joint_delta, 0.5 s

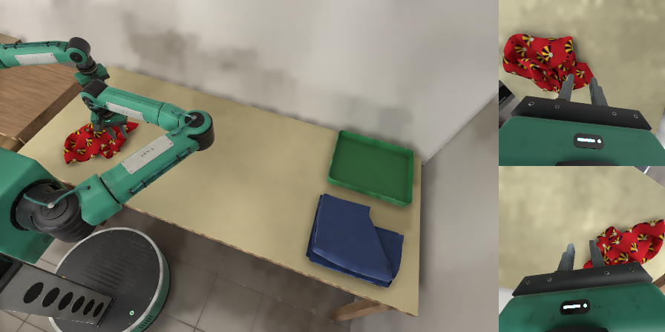R joints 93 29 -90 120 -87 90 57, 449 -60 164, -1 0 -100, -55 83 0, 30. L joints 92 33 -89 95 92 -92 -55, 610 131 173, 0 0 -100, 89 -46 0, 32. Torso joints 596. Base. Camera -29 -741 1006, 53 16 -84, 34 -94 4

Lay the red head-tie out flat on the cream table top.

R471446479472458480420500 L470450493464471522312500
